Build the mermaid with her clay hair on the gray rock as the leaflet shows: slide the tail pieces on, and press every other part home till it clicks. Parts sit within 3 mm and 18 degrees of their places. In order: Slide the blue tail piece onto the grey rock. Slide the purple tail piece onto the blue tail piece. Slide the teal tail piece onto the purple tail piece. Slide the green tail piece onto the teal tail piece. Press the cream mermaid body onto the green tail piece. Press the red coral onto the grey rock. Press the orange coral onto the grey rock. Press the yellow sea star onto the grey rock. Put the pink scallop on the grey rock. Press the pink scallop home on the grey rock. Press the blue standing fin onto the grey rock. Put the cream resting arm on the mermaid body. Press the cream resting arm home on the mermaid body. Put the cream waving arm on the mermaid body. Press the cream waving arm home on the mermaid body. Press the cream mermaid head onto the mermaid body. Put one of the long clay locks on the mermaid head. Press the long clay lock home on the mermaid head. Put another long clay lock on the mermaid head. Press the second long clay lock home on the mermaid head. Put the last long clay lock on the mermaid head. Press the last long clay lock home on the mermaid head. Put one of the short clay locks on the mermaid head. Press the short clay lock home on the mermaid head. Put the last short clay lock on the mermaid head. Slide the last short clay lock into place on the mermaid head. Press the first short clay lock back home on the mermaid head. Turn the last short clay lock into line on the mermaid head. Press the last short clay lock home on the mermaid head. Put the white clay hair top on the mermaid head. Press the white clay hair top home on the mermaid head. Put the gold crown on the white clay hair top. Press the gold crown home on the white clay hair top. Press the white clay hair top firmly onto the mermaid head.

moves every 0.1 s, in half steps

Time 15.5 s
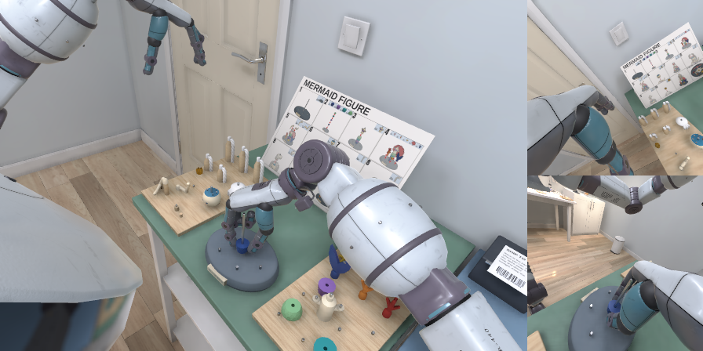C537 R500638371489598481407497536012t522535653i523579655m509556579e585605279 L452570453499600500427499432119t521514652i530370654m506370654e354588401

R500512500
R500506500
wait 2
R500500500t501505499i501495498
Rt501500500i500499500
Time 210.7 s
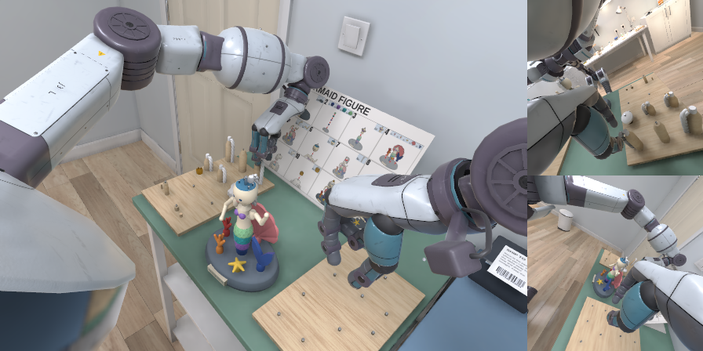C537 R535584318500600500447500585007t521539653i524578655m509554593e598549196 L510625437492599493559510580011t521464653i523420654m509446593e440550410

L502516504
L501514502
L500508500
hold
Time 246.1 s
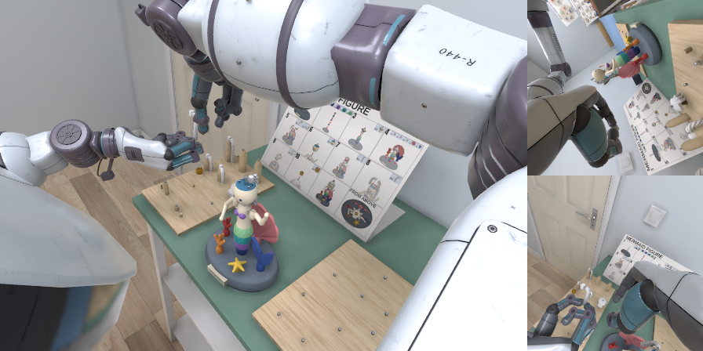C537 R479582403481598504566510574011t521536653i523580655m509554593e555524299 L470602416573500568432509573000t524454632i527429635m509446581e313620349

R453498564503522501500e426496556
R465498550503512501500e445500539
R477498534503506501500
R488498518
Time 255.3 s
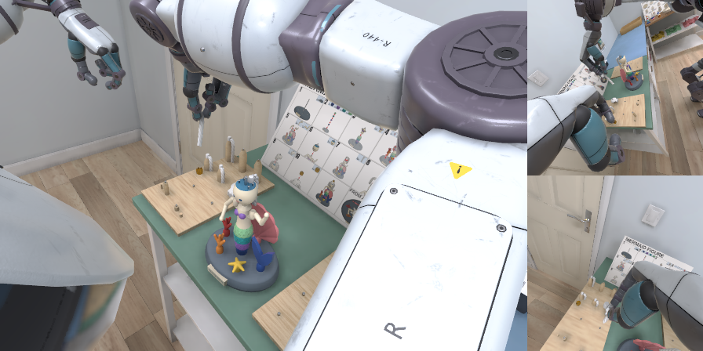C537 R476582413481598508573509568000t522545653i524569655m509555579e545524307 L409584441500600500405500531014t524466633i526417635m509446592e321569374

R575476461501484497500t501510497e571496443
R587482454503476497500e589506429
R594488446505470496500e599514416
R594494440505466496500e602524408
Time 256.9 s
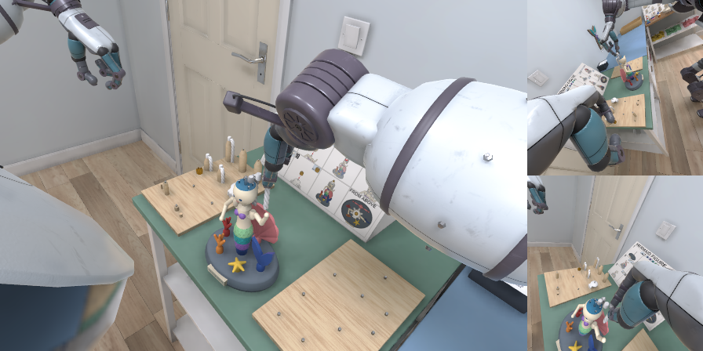C537 R511589369483598507516495599000t522545653i524569655m509555579e594543252 L409584442500600500405500531014t524466633i526417635m509446592e321569374

hold
hold
hold
R496502500500502500500
R493504499502506499500
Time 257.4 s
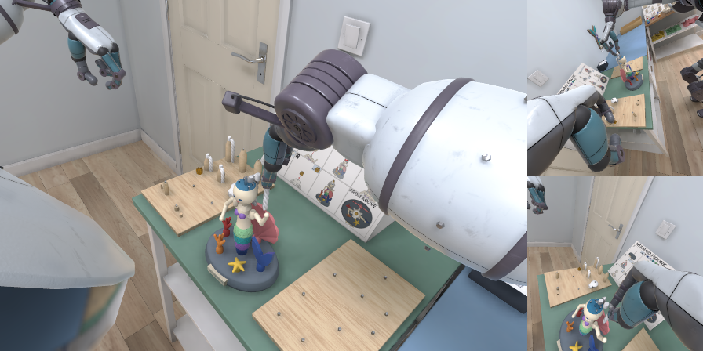C537 R510589369483598508517495598000t522545653i524569655m509555579e594543252 L409584441500600500405500531014t524466633i526417635m509446592e321569374

R491506499502510499500
R489506500500512500500
R489506500500510500500
R494506501500506500500
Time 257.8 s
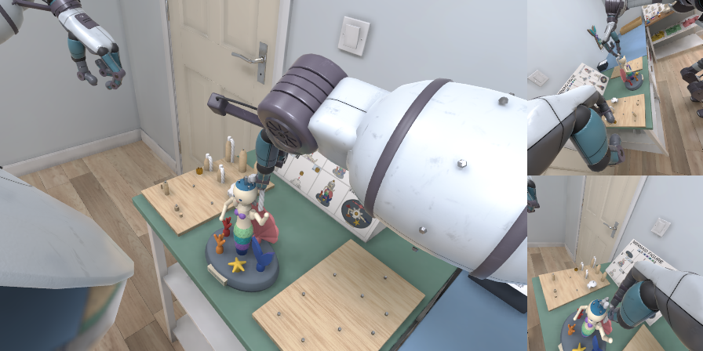C537 R508590369483598509524495597000t522545653i524569655m509555579e593542254 L409584441500600500405500531014t524466633i526417635m509446592e321569374

R500508500
R502508499
R500508500
R498506501
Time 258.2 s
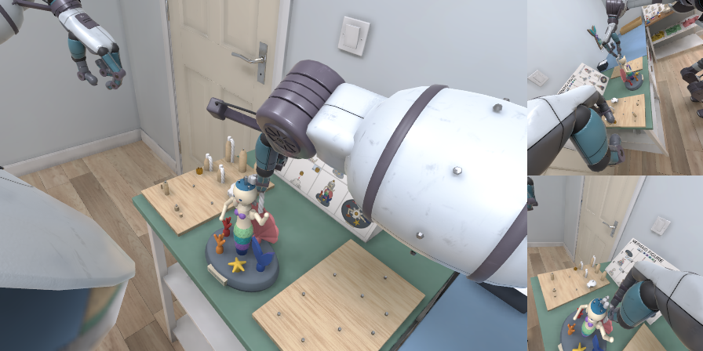C537 R508592369483598509524495597000t522545653i524569655m509555579e593543255 L409584441500600500405500531014t524466633i526417635m509446592e321569374

R498508501
R500508500
hold
R500502500
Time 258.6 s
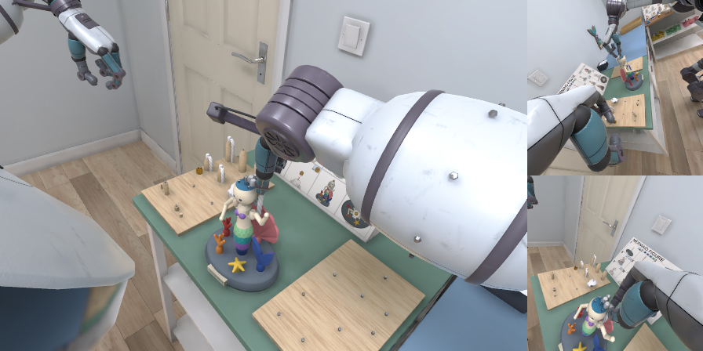C537 R508593369483598509524495597000t522545653i524569655m509555579e593544255 L409584441500600500405500531014t524466633i526417635m509446592e321569374

hold
hold
R500500500t501509498
R500498500t501504499i501496499
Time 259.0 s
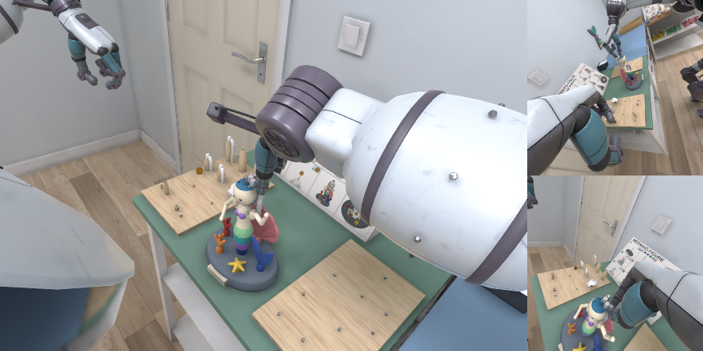C537 R508593369483598509524495597000t522545653i524569655m509555579e593544255 L409584441500600500405500531014t524466633i526417635m509446592e321569374

Rt500500499i500501500e497492499
R500498500t500499500
R500496500i500501500
R500496500t500499500
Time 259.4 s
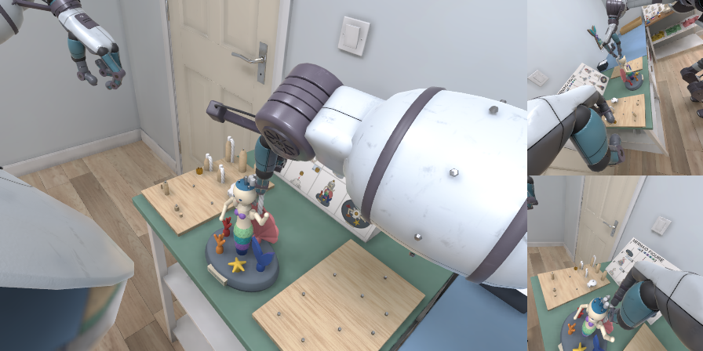C537 R508592369483598509524495597000t521543653i524571655m509555579e593543255 L409584441500600500405500531014t524466633i526417635m509446592e321569374

R499490498t500498500i499502500
R500484496502498499500t500494499i499507499m500500502
R499480494509490496500t500494500
R500482489520480491500t500497500m500499509
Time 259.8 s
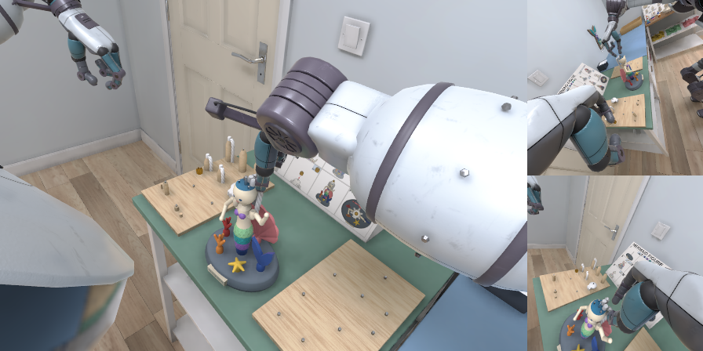C537 R508589369485598513519490598008t521538653i524577654m509555581e593542253 L409584442500600500405500531014t524466633i526417635m509446592e321569374

R500488485531470487500m500499505
R499492483538464488500m500499509e531546436
R499498483544460490500m500500507e535566428
R497506484545458494500e535584428
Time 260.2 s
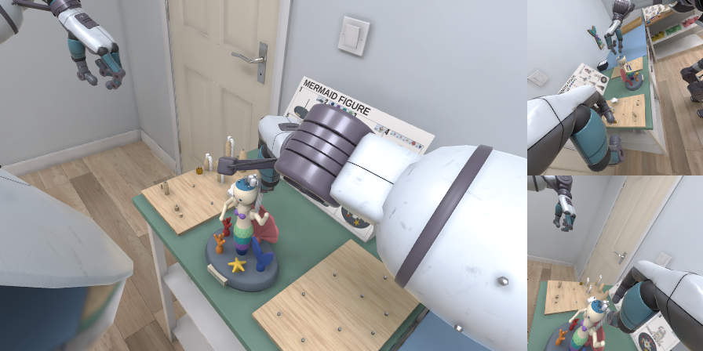C537 R508587366487592536492462592008t521538653i523578654m509554591e598551242 L409584441500600500405500531014t524466633i526417635m509446592e321569374

R496514486545458498500e529598431
R498516490542462501500e521594439
R499516494537468504500e514580451
R499516498528474505500
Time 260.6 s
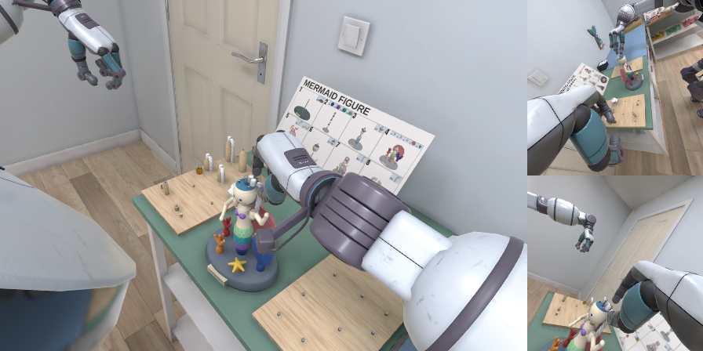C537 R507589365476579556471439574008t521538653i523578654m509554592e603568229 L409584441500600500405500531014t524466633i526417635m509446592e321569374

R500514500519482505500
R501510502512490503500
hold
hold
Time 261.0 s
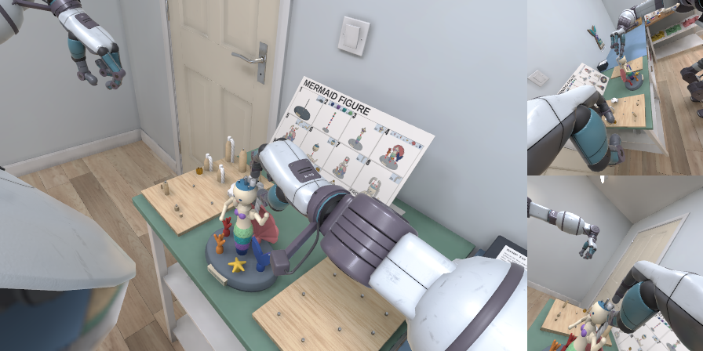C537 R506590365471574560467433567008t521538653i523578654m509554592e603575226 L409584441500600500405500531014t524466633i526417635m509446592e321570374

hold
R500502500
R500502500
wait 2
R497502499
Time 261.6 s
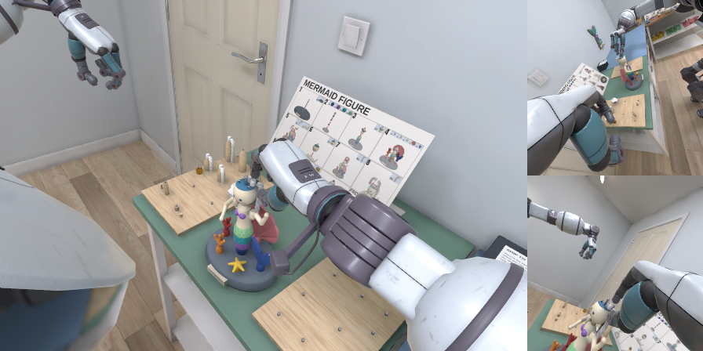C537 R506591365471574560468433567008t521538653i523578654m509554592e603575226 L409584441500600500405500531014t524466633i526417635m509446592e321570374

R497506499
R497510499
R500512500
R500512500500498500500
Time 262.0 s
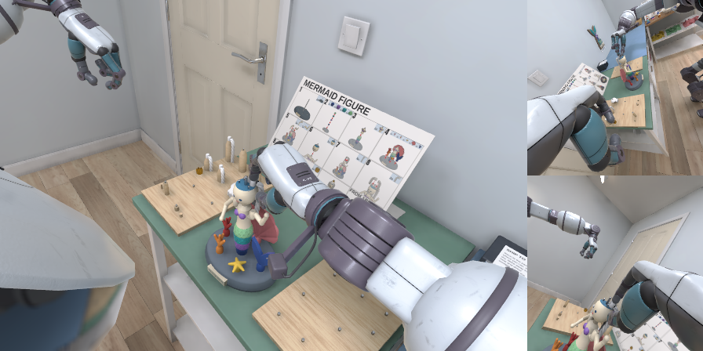C537 R506592365471574560468433567008t521538653i523579654m509554592e603577227 L409584441500600500405500531014t524466633i526417635m509446592e321570374

R500510500
R498510501
R496512502i500498500
R497516503i500497500
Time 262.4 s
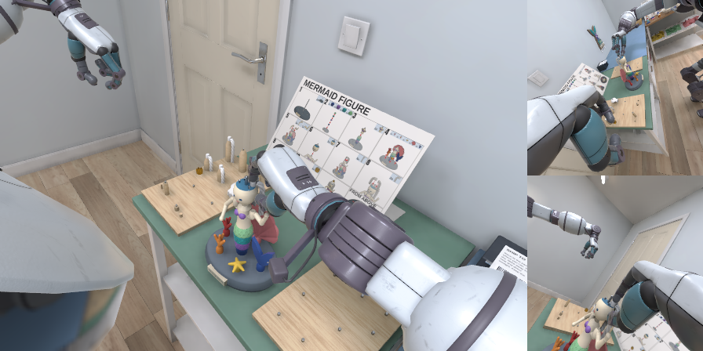C537 R506593365470574560467433566009t521538653i523581655m509554592e603578226 L409584441500600500405500531014t524466633i526417635m509446592e321570374

R499520503i500495500
R499522503i501494500
R498524505i501492499
R496528506i501490498
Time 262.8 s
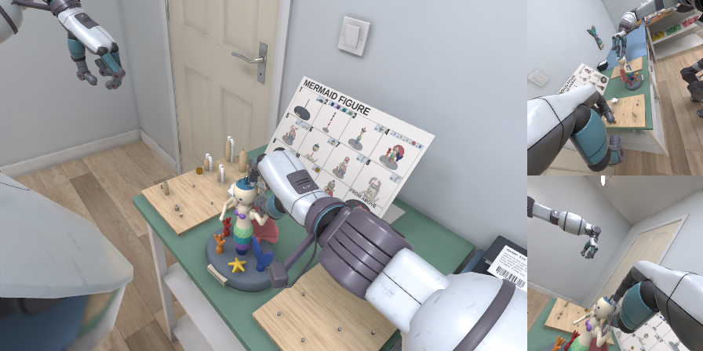C537 R506594364470573561467432565011t521538653i522585656m509554592e603581226 L409584441500600500405500531014t524466633i526417635m509446592e321570374

R500502504500500500500i502488498
R498500505497500499500i502485497
Ri502486497
hold
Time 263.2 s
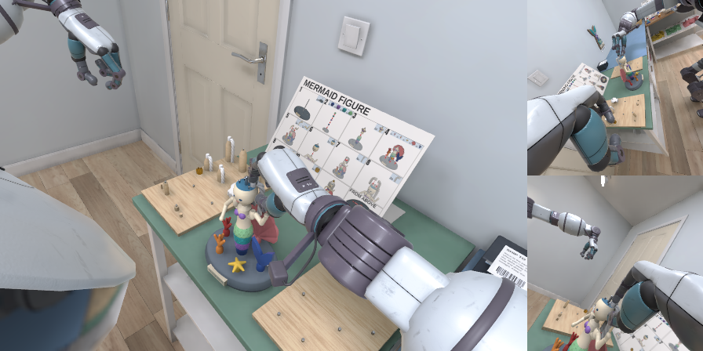C537 R506593365470573562467432565008t521538653i523579655m509554592e603581226 L409584441500600500405500531014t524466633i526417635m509446592e321570374

hold
hold
hold
Ri501490498
R499508503 Lt500503504i499496506
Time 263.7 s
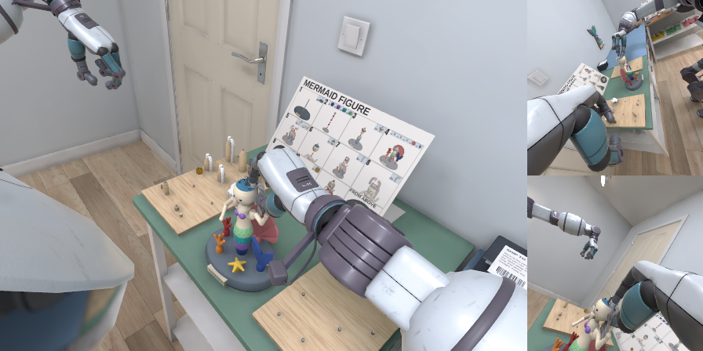C537 R506593365470573561467432565008t521538653i523578655m509554592e603580226 L409584441500600500405500531014t524466633i526417635m509446592e321570374

Lt500514515i496483516
Lt500530520i496466518
Ri501492498 Lt501540514i497460510
Lt499533504i500475502
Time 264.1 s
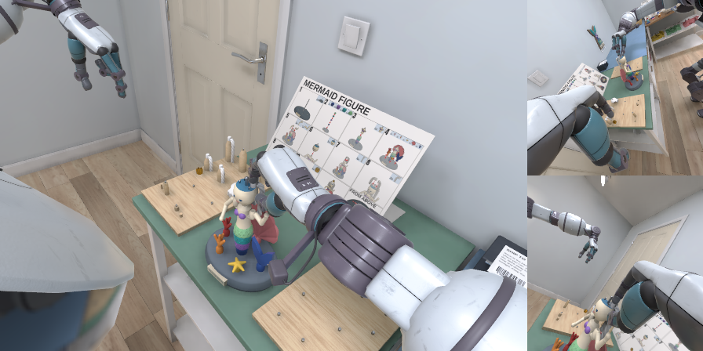C537 R506593365470573561467432565007t521538653i523577655m509554592e603580226 L409584441500600500405500531060t524494653i521383655m509446592e321570374

Lt497519499i500488498
Lt497508498
hold
Ri501493498
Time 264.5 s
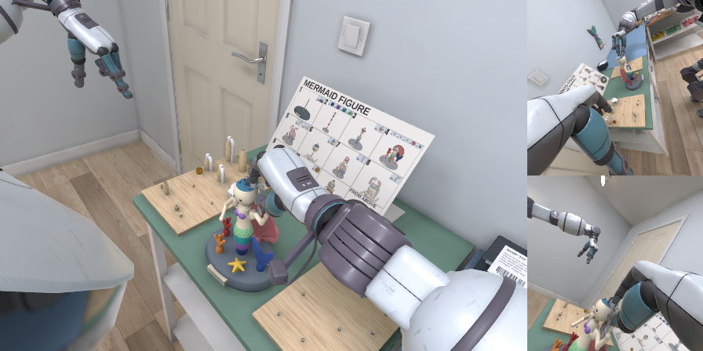C537 R506593365470573561467432565007t521538653i523577655m509554592e603580226 L409584441500600500405500531084t522513652i521373654m509446592e321570374

hold
Li500498499
hold
hold
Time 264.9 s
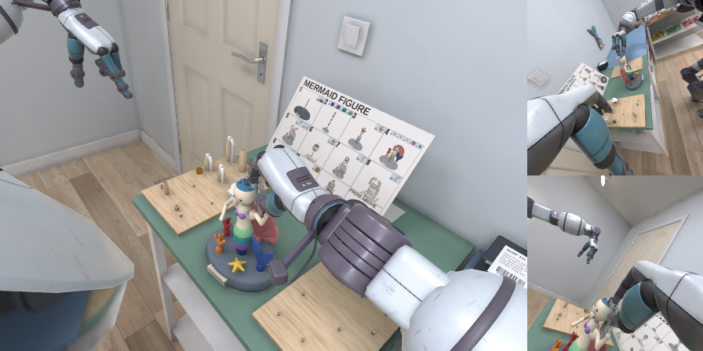C537 R506593365470573561467432565007t521538653i523577655m509554592e603580226 L409584441500600500405500531083t521514651i521374654m509446592e321570374

hold
hold
Ri501494498
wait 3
R497496503496500500500 L506496504t500493502i500502501
R500484504 L512492508t500489502i500505501
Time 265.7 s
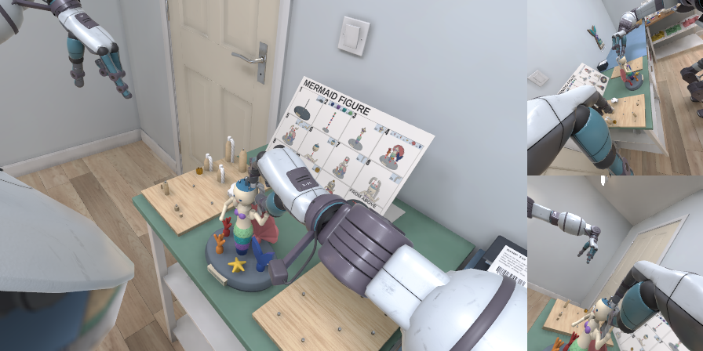C537 R506593365470574561467432566007t521538653i524577654m509554592e603579226 L410584441500600500405500531082t522513652i521376654m509446592e321570374

R500482504i501495499 L524496516t500486501i500508500
R503484497497500499500i500502501 L535502520t500487500i500510499
R513484479494500496500i499505502 L548506525t500489500i500509499
R524480459488498492500i499505501 L558508527t500490500i500509500
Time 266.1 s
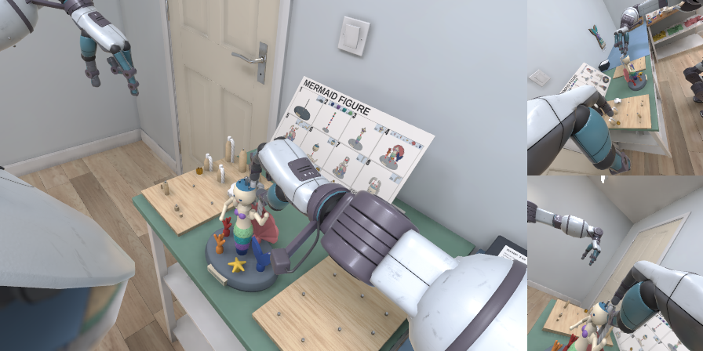C537 R507590364471576559466435568006t521538653i524574654m509554592e603572225 L416584446500600500405500531059t522496653i522388654m509446592e326571380

R532480447483498490500i499504501e489386435 L559512525500494500500t500489500i500509500e526506526
R535480446478498490500e486406436 L554514520500490500500t500489500i500511500e527510528
R537484445475496487500e485432445 L554514518498484501500t500489500i500511500
R536488443470496485500 L561520520498478501500t500490500i500511500
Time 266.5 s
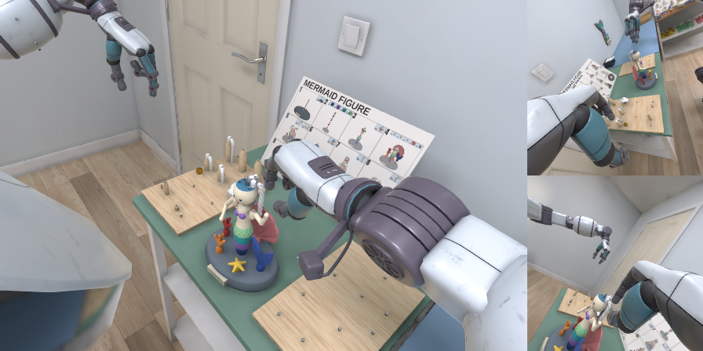C537 R514586352476585547461447575008t521538653i523578655m509554592e601554212 L428587450499600498403500525040t522483653i522400655m509446592e334573387

R538490442467494484500 L564520522498472501500t500491500i501511500
R537492440467494484500 L565524520496468500500t500491500i501511500
R536494441466494482500 L566524517496464500500t500491500i501511500
R536494441466494482500e490470482 L565528515496460500500t500491500i501506500
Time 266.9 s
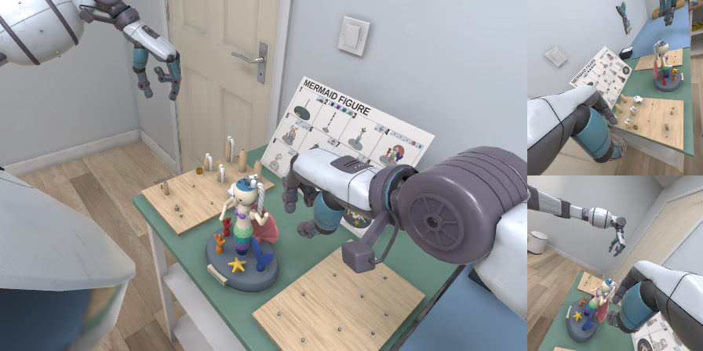C537 R522585339485595526453470583008t521538653i523578655m509554592e599548204 L442591454499600495400499502022t522472653i523414655m509446592e339575391

R537496438468496481500 L564528516496458500500t500492500i500504500
R540498435470496480500 L564530516497456497500t500497500i500503500
R538498438473496483500e498504486 L565530515497456497500t500501500i500501500
R536496447477496488500e502512488 L563532514495456498500t500498499i500504499m500500499
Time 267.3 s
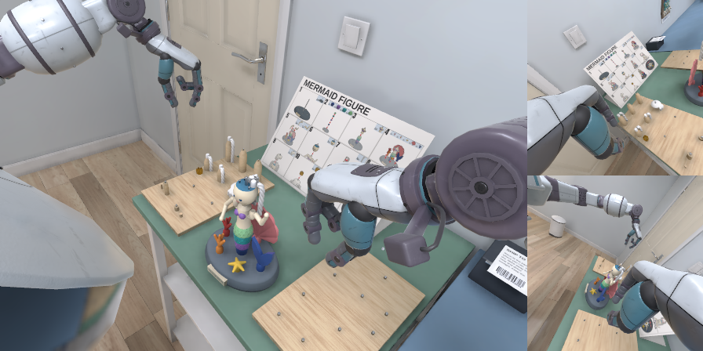C537 R530585325497600506448493585008t521538653i523578655m509554592e598545199 L455597457501600491404499472014t522466653i523418655m509446592e343577394

R529498461483498492500 L563536514495456498500t500499500i500501500m500500501
R518498477489500494500 L561540515497456497500t500499500
R508498488 L558540514497456497500t500497500i500503500m500500499
R502498495 L556540515497458497500t499500500i500500501m499500500
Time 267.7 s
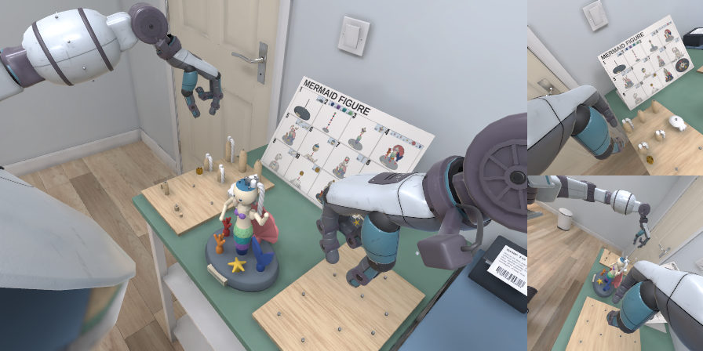C537 R534584318501600499447502585008t521538653i523578655m509554592e597546197 L469605460506599488417498444012t522465653i523420655m509446593e348579398

L554544514497458497500t500499500i500501500
R502502499 L556548513498462496500i500499500m500500501
L551548513498466496500
L546550511498470496500
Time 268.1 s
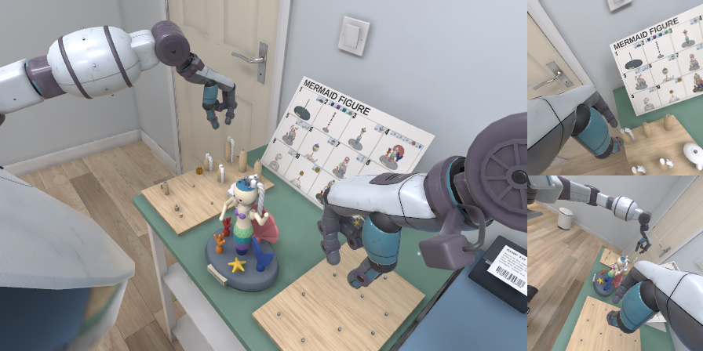C537 R535584318501600498447502585008t521538653i523578655m509554592e597546197 L480614463511599487436497424011t521464653i523420655m509446593e355583402

L536548508498474496500e523508512
L526542504501480497500
L516530502502488499500
L508522499500494500500
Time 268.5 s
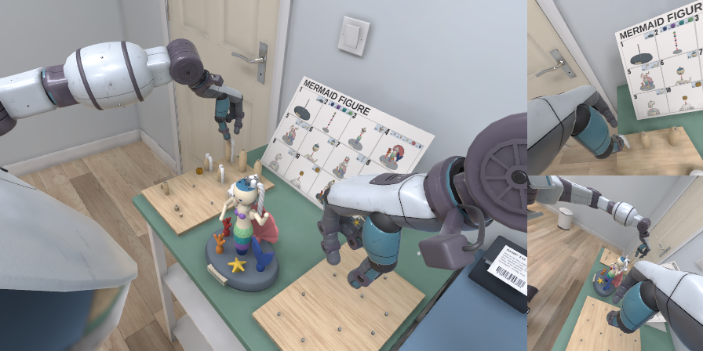C537 R535584318501600498447502585008t521538653i523578655m509554592e597547197 L486623464514598488447498415011t522464653i523420655m509446593e359585404

L504512498500496500500
R500500500
L500502500
hold
hold
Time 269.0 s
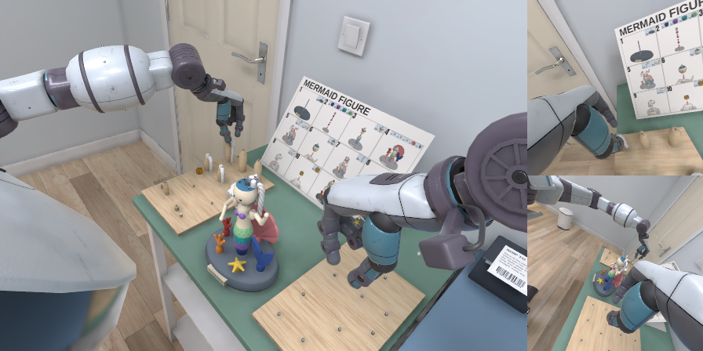C537 R535584318501600498447502585008t521538653i523578655m509554592e597547197 L487624464515598489449498414011t522464653i523420655m509446593e359585404

hold
L500508496
L499514494
L500518496
L499516498
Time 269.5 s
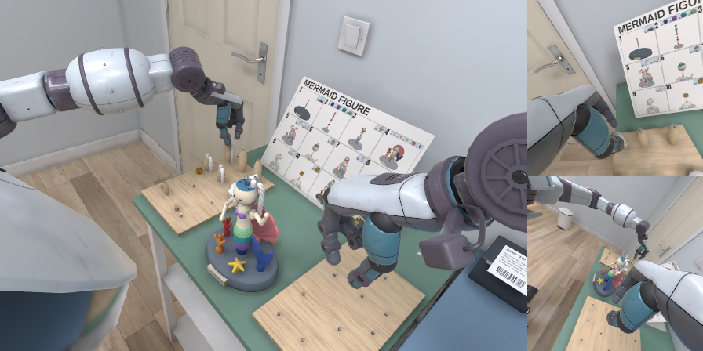C537 R535584318501600498447502585008t521538653i523578655m509554592e597547197 L487626463515598489449498414011t522464653i523420655m509446593e358586404

hold
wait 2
L500500500
Lt500499500i500501500
Lt500495500i500504500
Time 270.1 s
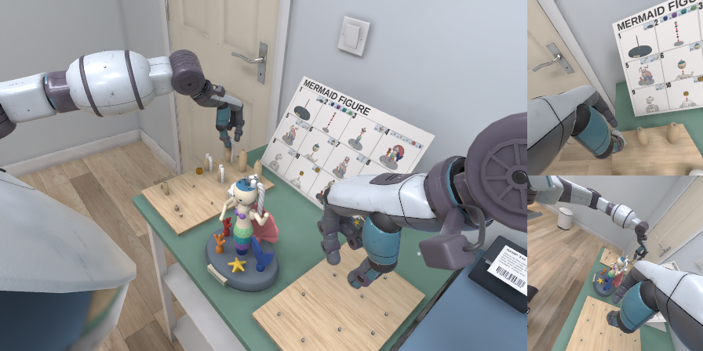C537 R535584318501600498447502585008t521538653i523578655m509554592e597547197 L487628463515598489449498414011t522464653i523420655m509446593e358586403

hold
Lt500496500i501505500
Lt500496500i501505500
Lt500496500
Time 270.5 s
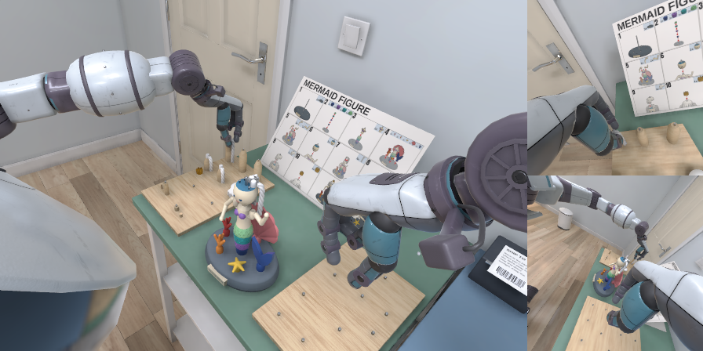C537 R535584318501600498447502585008t521538653i523578655m509554592e597547197 L487628463515598489449498414002t522458653i524426655m509446593e358586403

Li500505500
Lt499496500i500504500
Lt499501500i500503500
Lt500497499i500503499m500500499
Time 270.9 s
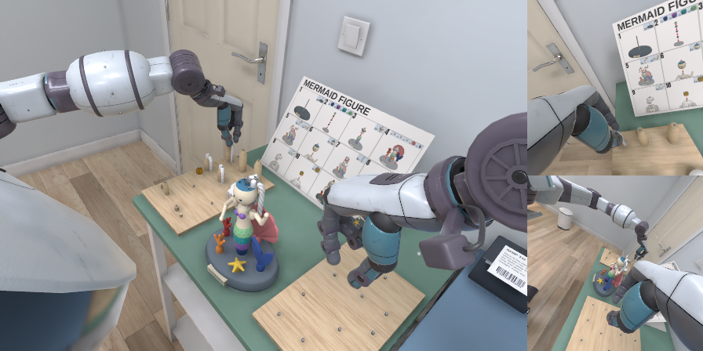C537 R535584318501600498447502585008t521538653i523578655m509554592e597547197 L487628463515598489449498414000t521457653i524429655m509446593e358586403

Lt501493498i501506498m500500496
Lt501490497i501508497
L500498500m500500496
L501488497t501490497i501509497m500500496
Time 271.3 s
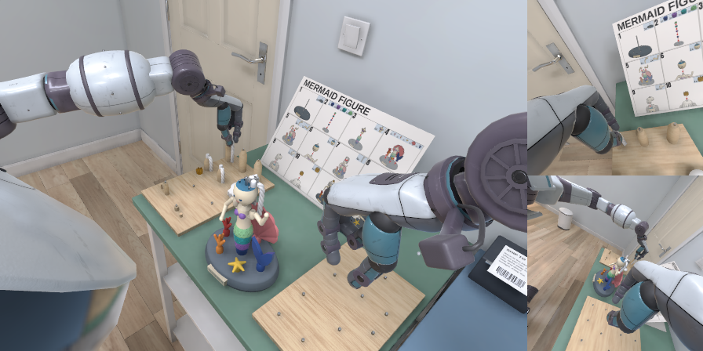C537 R535584318501600498447502585008t521538653i523578655m509554592e597547197 L487628463515598489449498414000t521455653i524430655m509446588e358586403

L499474494500504500500m500500496
L498466479500518500500m500500496
L498462464499534498500m500500496
L496460451499550498500t502490497i502510497m500500496
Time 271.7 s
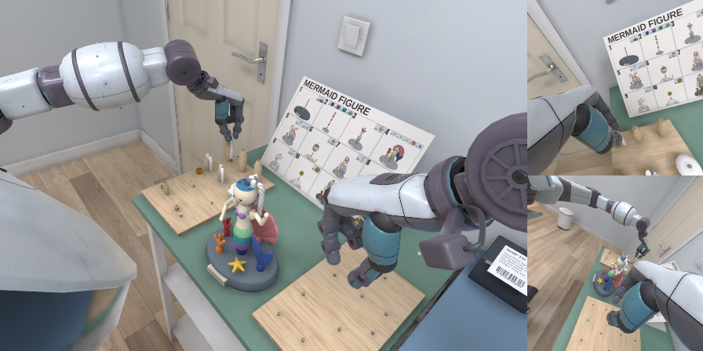C537 R535584318501600498447502585008t521538653i523578655m509554592e597547197 L486620458513598486435498424000t521455653i524430655m509445583e357584403

L498456449500560500500m500500496
L498458451500564500500
L501460452497566499500m500499497
L502464454497568499500e523496512
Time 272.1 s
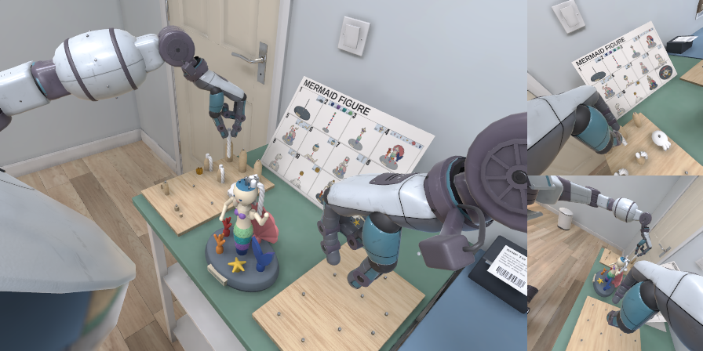C537 R535584318501600498447502585008t521538653i523578655m509554592e597547197 L486612447506598482408498461000t522455653i525430655m509445579e356584403

L503466455497568499500
L503468457498568501500
L505472456496568502500
L508472457496568502500
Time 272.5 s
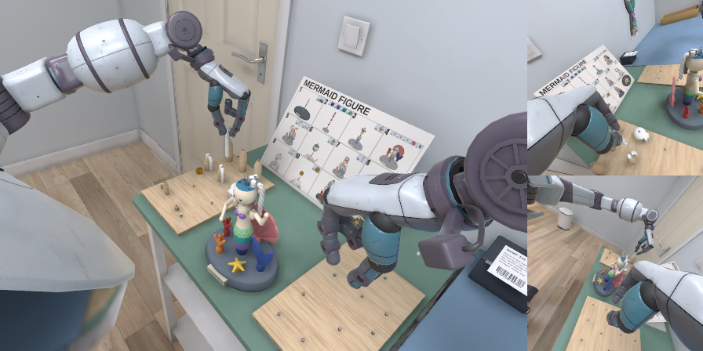C537 R535584318501600498447502585008t521538653i523578655m509554592e597546197 L486605438497598481400499508000t522455653i525430655m509444578e364584406

L508474457496568502500
L508474457498568501500e568502525
L508478457499566503500
L510478457499566503500
